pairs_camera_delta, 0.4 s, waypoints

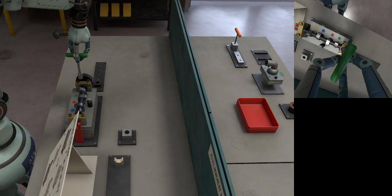R -291 -169 1210, -15 78 61, 4 -61 79, 4, tips 0 -12 147, 9 6 146, -5 4 146. Base. Camera 977, 3 -73 -68

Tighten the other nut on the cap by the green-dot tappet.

position x=+13 y=-2 z=+0 rotation rx=+1.1 ry=-35.5 rz=-32.3 grip=-4 thumb thumb_x=+1 thumb_y=+14 thumb_z=-7 index index_x=-12 index_y=-14 index_z=-10 middle middle_x=+3 middle_y=-5 middle_z=-3 | base forward=+0 left=+0 turn_left=+0.0
